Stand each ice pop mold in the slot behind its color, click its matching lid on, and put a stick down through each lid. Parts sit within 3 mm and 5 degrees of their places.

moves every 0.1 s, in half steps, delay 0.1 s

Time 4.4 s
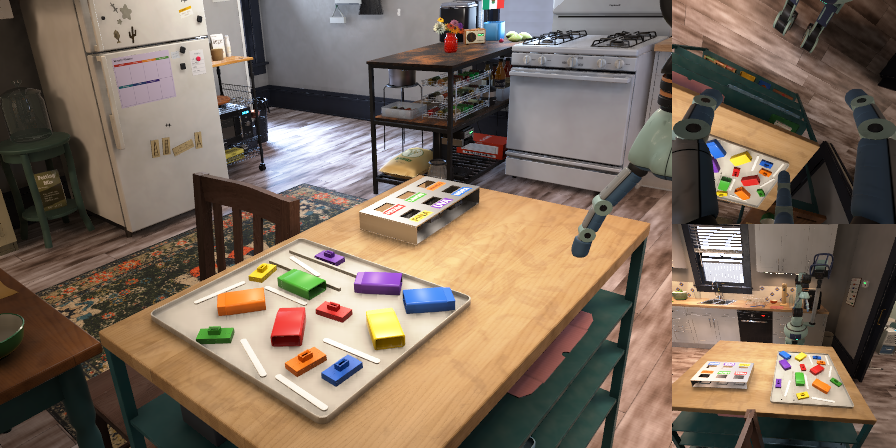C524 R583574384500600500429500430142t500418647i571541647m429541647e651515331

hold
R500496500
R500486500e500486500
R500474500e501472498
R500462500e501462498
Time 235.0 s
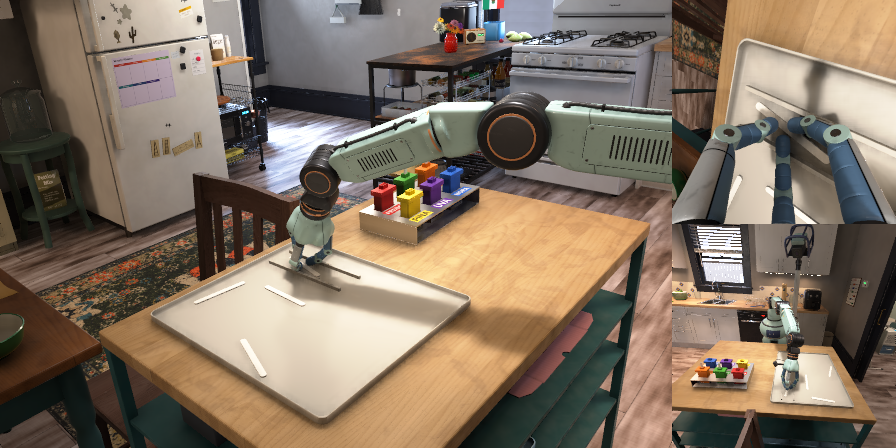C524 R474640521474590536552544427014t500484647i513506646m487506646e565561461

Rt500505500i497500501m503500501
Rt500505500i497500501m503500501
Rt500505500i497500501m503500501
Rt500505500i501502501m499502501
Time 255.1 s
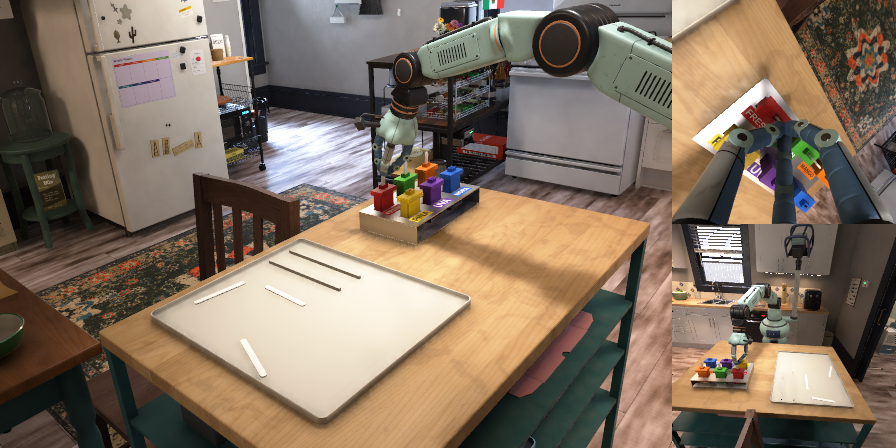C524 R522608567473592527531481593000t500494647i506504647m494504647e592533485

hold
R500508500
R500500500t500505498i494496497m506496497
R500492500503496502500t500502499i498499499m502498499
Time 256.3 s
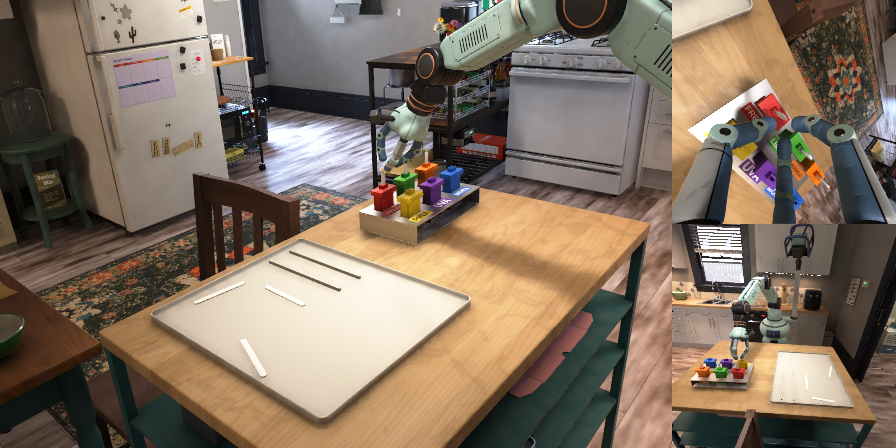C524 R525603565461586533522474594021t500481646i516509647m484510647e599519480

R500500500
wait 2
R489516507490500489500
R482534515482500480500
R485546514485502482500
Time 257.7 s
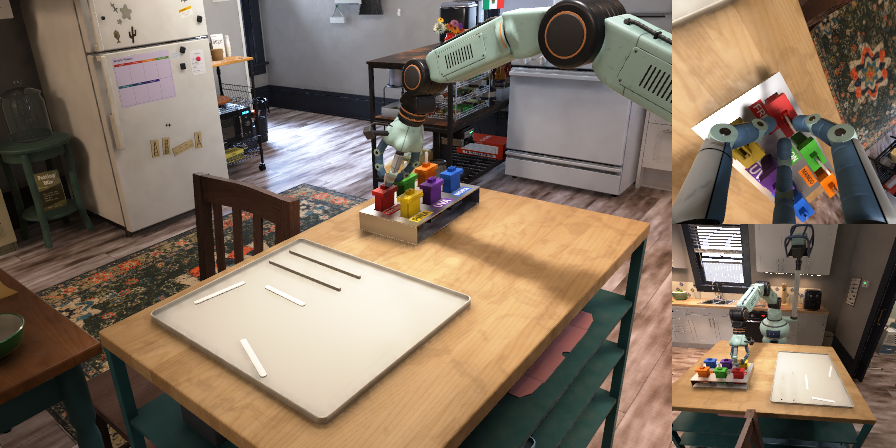C524 R525612565471593524519481596022t500481646i517510647m484510647e594530485

R491498511i499500499
R499490521
R510484527
R505486524
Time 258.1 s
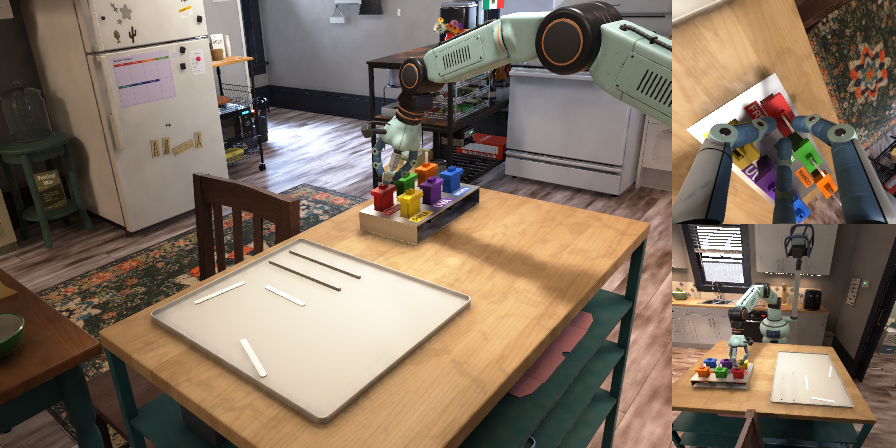C524 R524612567471593524519481596022t500481646i516509646m484510647e594533486

R492494518
R487502511
R490502506
R496500502
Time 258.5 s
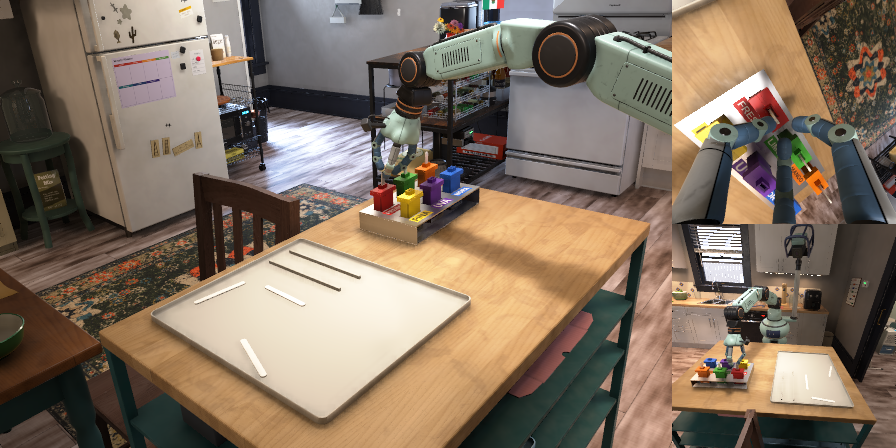C524 R523610572471593524519481596022t500481646i516510646m484510647e594538489

hold
R506500497
R512498491
R511486490504500505500
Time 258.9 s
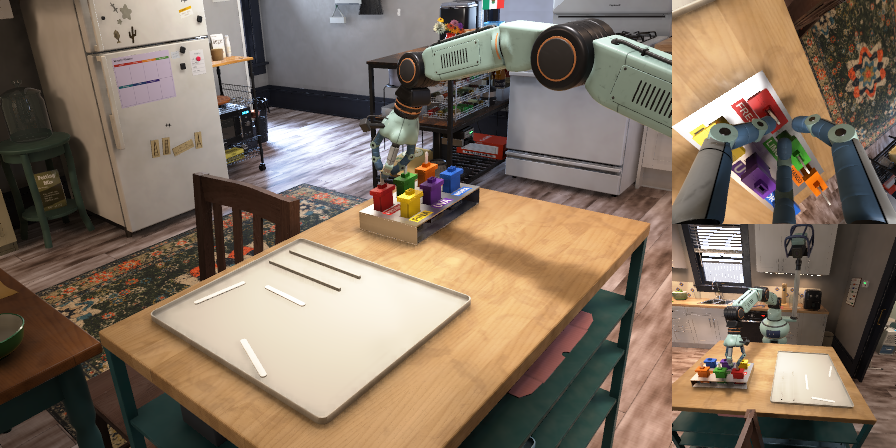C524 R523610572471593524519481596022t500481646i516510646m484510647e594538489

R504474493507500509500
R502472489508500510500
R501478482508500510500
R501486475508500510500
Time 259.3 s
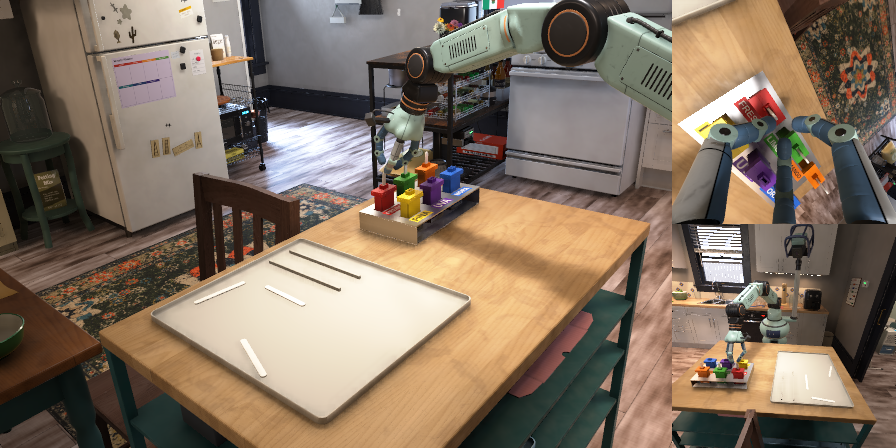C524 R525605570466590528521478595022t500481646i516510646m484510647e596528485

R503490476508500510500
R503494483
R502498489501500503500
hold
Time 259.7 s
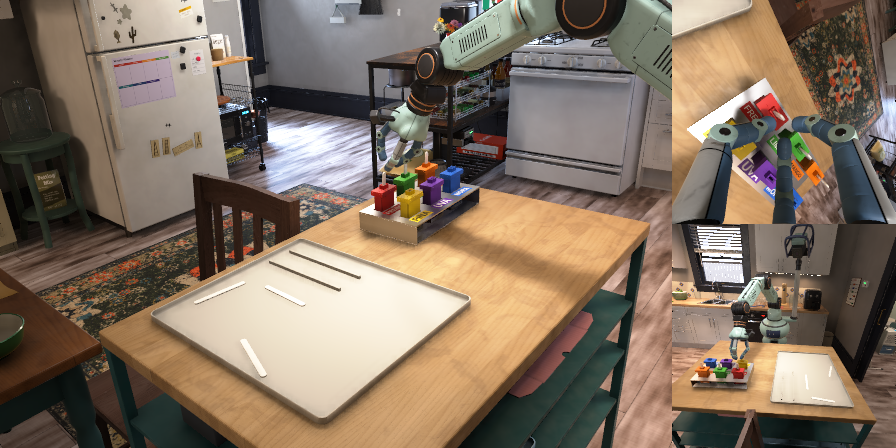C524 R525603565461586533522474594022t500481646i516510646m484510647e599519480

R500500500
hold
hold
hold
R490516508492498490500
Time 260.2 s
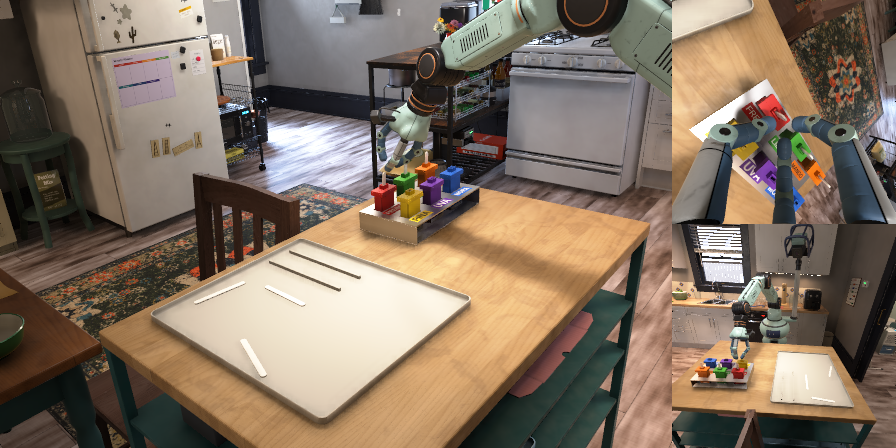C524 R525603564460586533522475594022t500481646i516510646m484510647e599518480

R485534514484500479500
R488546512485500482500
R494542506492500490500
R505524496
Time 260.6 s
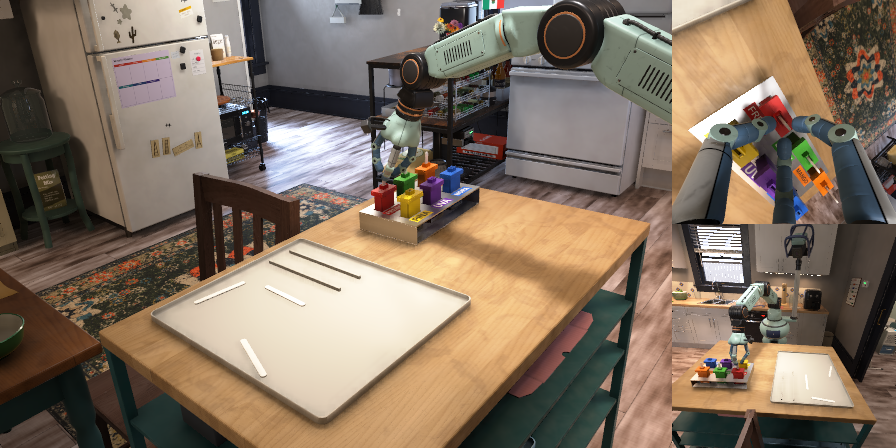C524 R523610567470592524519481596022t500481646i516510646m484510647e594530485

R511510490
R511500490
R506500494
Ri499499500
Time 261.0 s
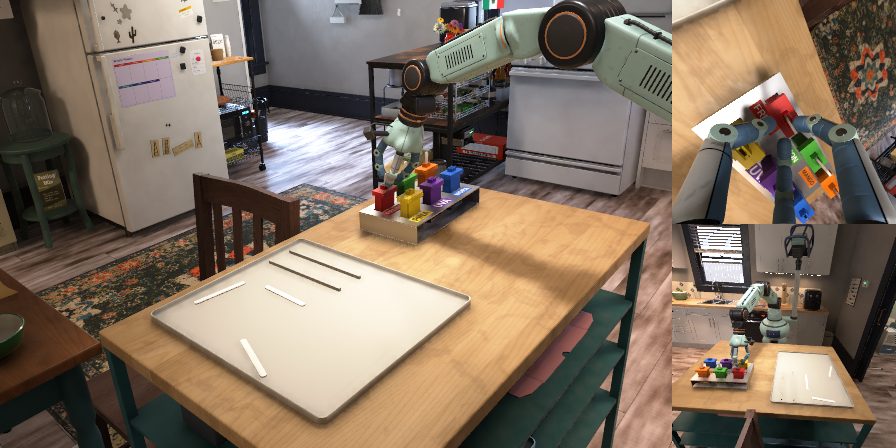C524 R525613565471593524519481596023t500481646i517510646m484510647e594530485

hold
R495500504
R491498511
R499490521
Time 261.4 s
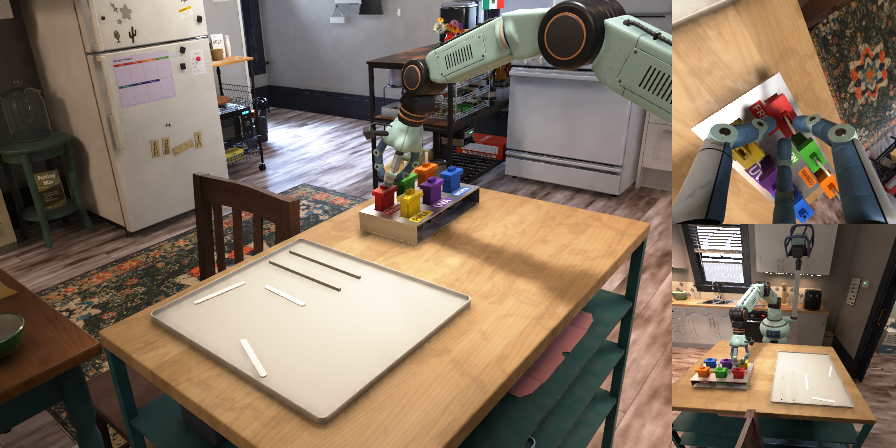C524 R524613565471593524519481596022t500481646i517510647m484510647e594530485

R510482527
R504486525
R492494518
R487502511
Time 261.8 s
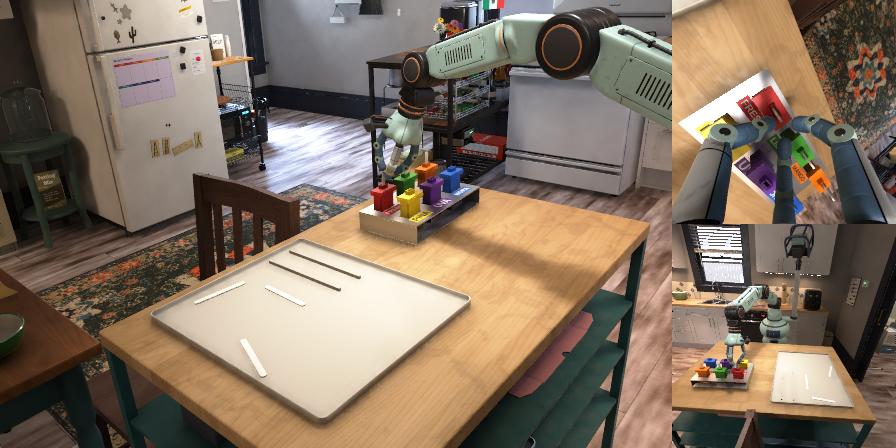C524 R524610571471593524519481596022t500481646i516509646m484510647e594535488

R489502507
R495500504
R500498500
R508500495
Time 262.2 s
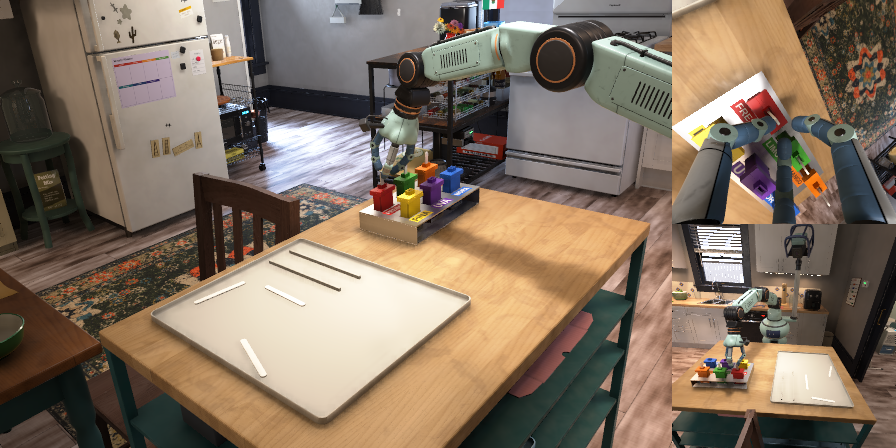C524 R523610572471593524519481596022t500481646i516509646m484510647e593540489

R514498488
R513480487506500506500
R505464487511500513500
R503466479512500514500
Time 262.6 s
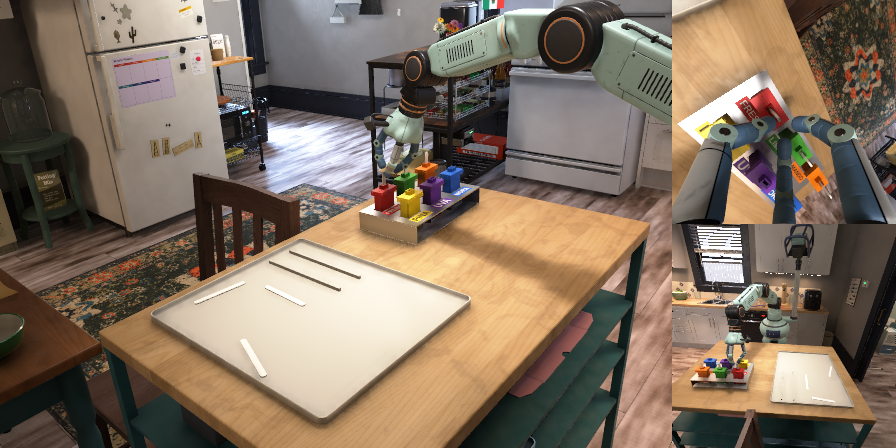C524 R525607570468591526520479596022t500481646i516509646m484510647e595532487

R504480470511500513500
R502490473507500509500
R502496485502500504500
hold
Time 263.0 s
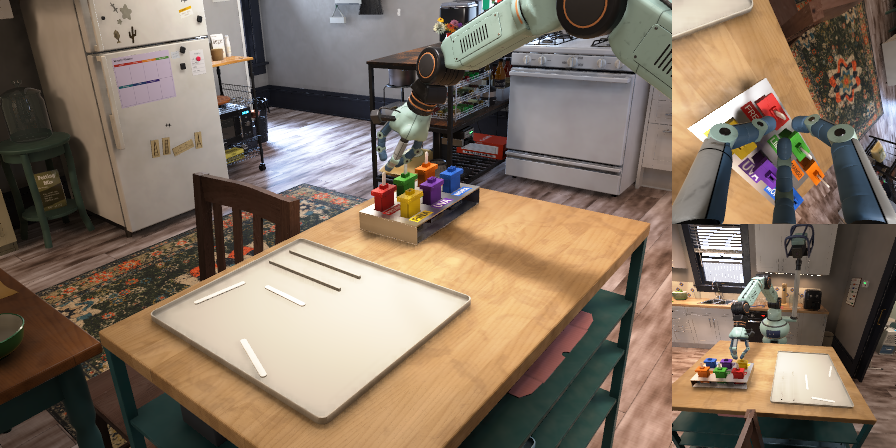C524 R525603565461586532522474594022t500481646i516509646m484510647e599519481

hold
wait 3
R500496500
R500494500
R500494500
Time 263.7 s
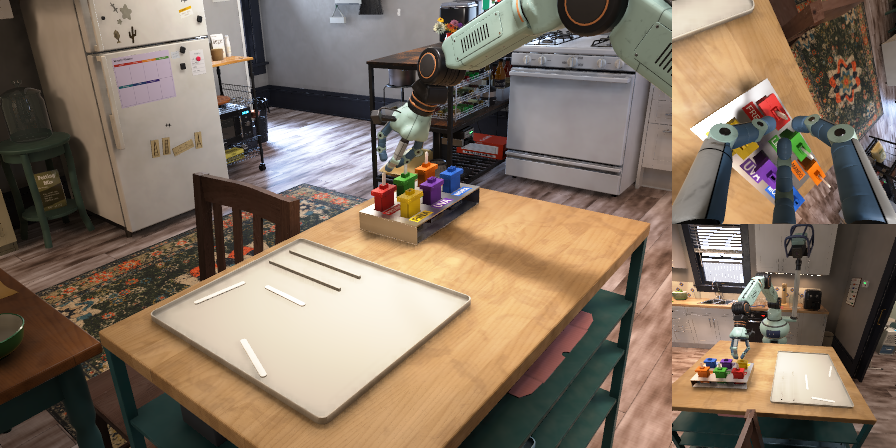C524 R525603564460586532522475594022t500481646i516509646m484510647e599518480

hold
hold
hold
B500501500
B500505500
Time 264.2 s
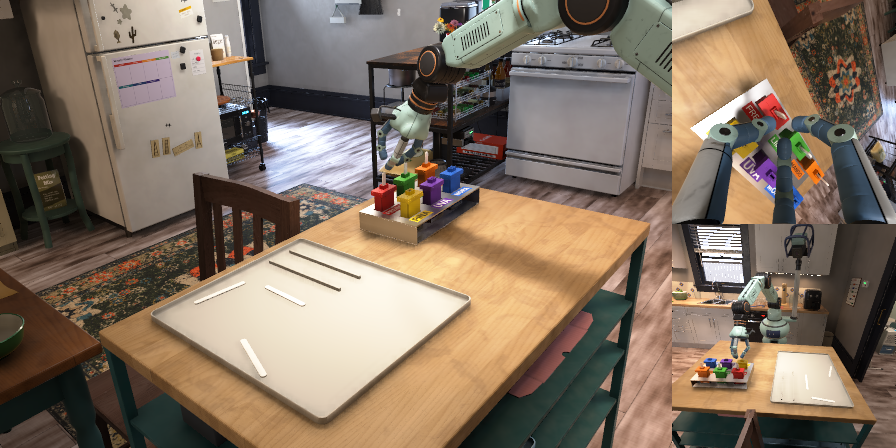C524 R525602564460586532522475594022t500481646i516509646m484510647e599518480

B500512500
B500519500
B500524500
B500528500
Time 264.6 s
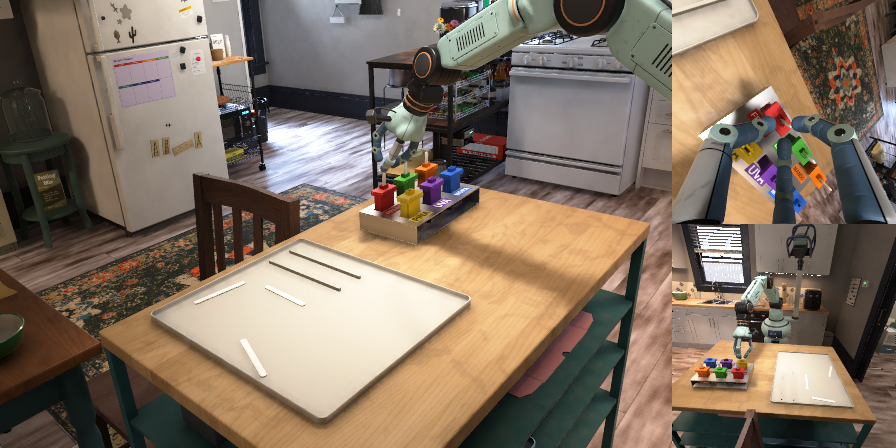C524 R521602560460586532522475594022t500481646i516509646m484510647e596518477

B501531500
B501534500
B500534500
B500535500
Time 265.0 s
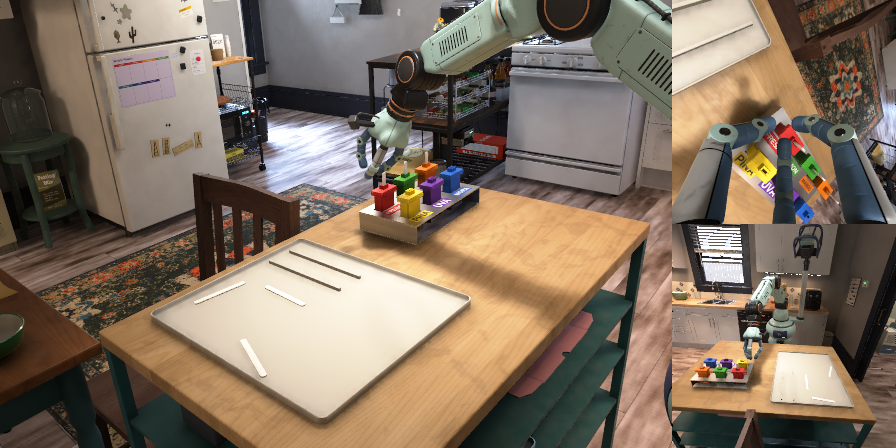C524 R512602550460586532522475594022t500481646i516509646m484510647e587518467

B500534500
B500531500
B500528500
B501523500
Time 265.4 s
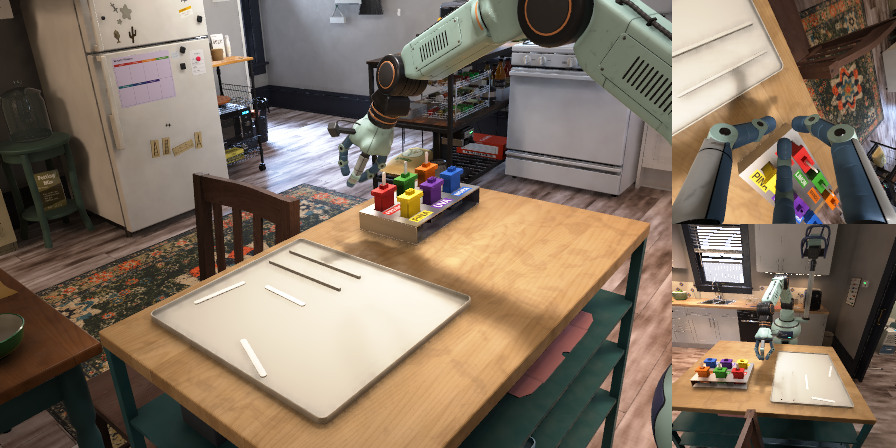C524 R502602539460586532522474594022t500481646i516509646m484510647e578518456

B501518500
B500512500
hold
hold
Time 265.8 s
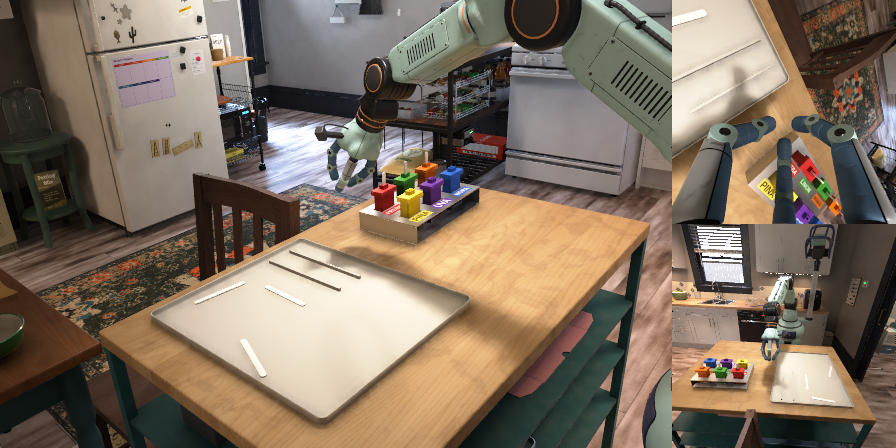C524 R497602534460586532522474594022t500481646i516509646m484510647e572518450

hold
hold
hold
hold
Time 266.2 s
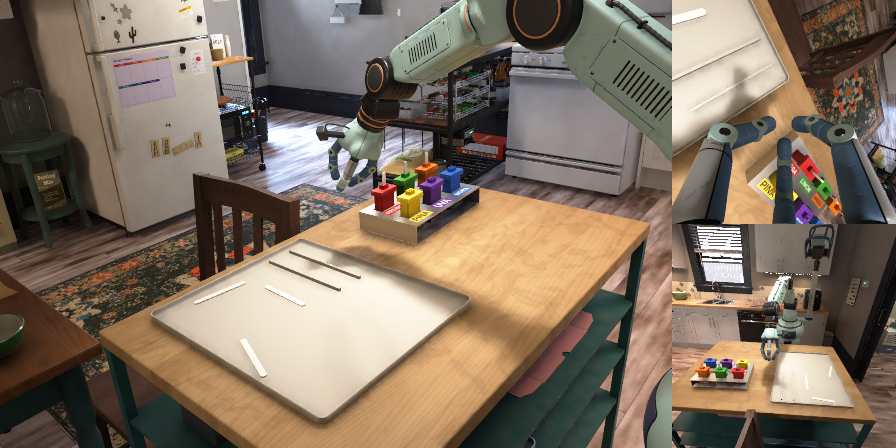C524 R498602534460586532522475594022t500481646i516509646m484510647e572518450

hold
R486512476503476495500t500499500i501501500m499500500
R474524450507450488500
R468530440512434484500
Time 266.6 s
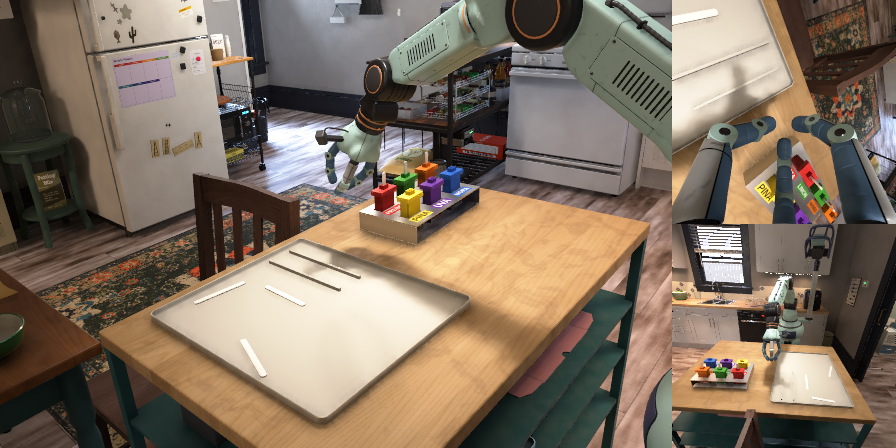C524 R496604530459587529510473596023t500480646i517510646m483510647e572518449

R466528440513424482500
R470526445511420481500
R472526449512418479500
R474524454511420481500
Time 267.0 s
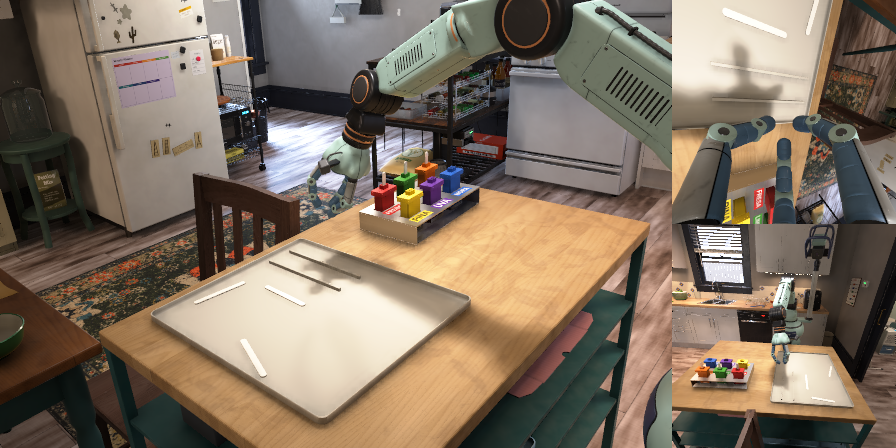C524 R489610518459590514454467582024t500480646i517510647m483510647e568520448

R474522454511418481500
R474522454511420481500
R474522454514420480500
R474522454514420480500
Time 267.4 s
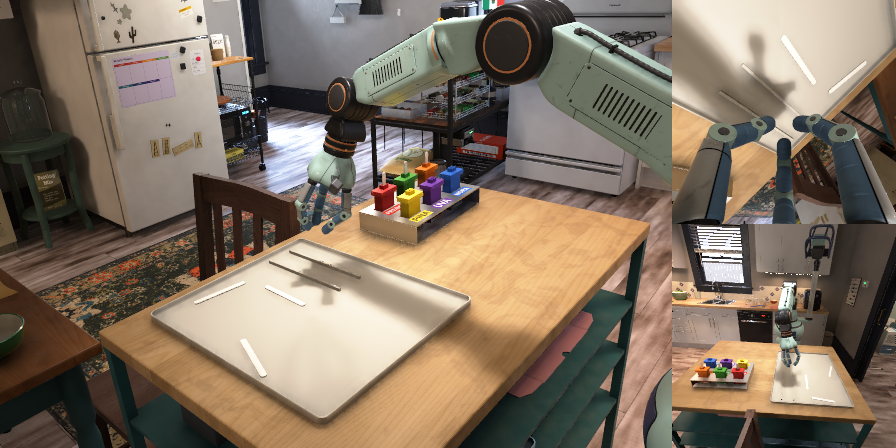C524 R484615507469595500412471537024t500480646i517510647m483510647e562528449

R473524452512418479500
R471526451511420481500
R470528448513422482500
R468532444513422482500
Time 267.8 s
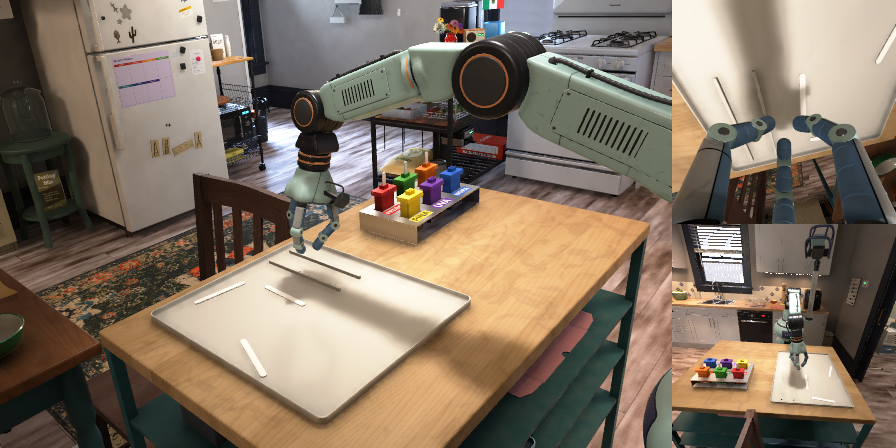C524 R478620497485599495404484477024t500480646i517510647m483510647e554538446

R467536441511424481500
R475544453509442484500
R483546467508462491500
R491532481503480495500
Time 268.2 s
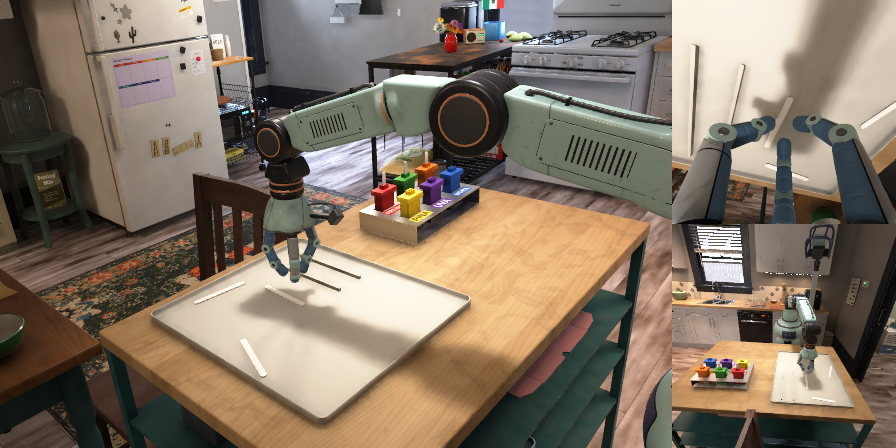C524 R472629486499600499426498433024t500480646i517510647m483510647e545548440

R494518490501490498500
R498508496
hold
hold
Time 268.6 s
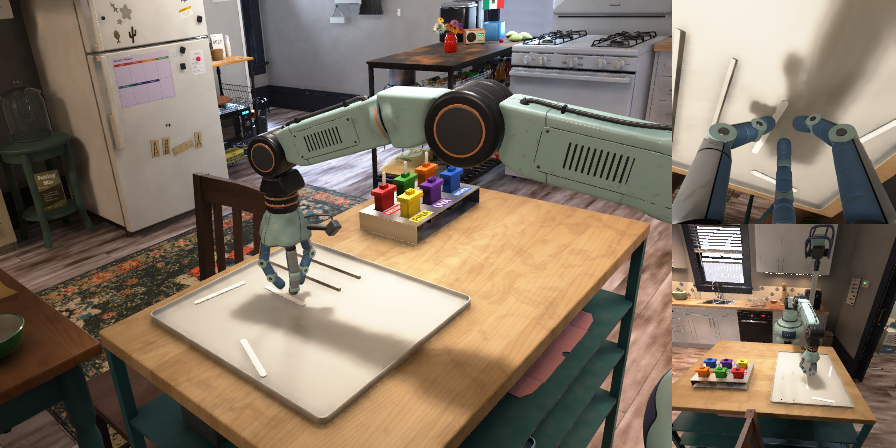C524 R471632484500600500431500428024t500480646i517510647m483510647e543551438

hold
R502520504499500502500
R503542506501500503500
R503548506
R501538503
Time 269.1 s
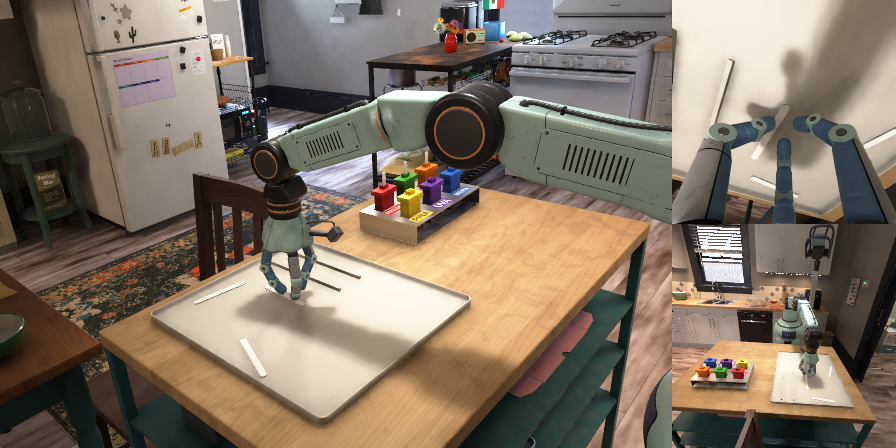C524 R472637484499600500430499428024t500480646i517510647m483510647e543553439

R500522500
hold
Rt500504500i497498500m504498500
hold
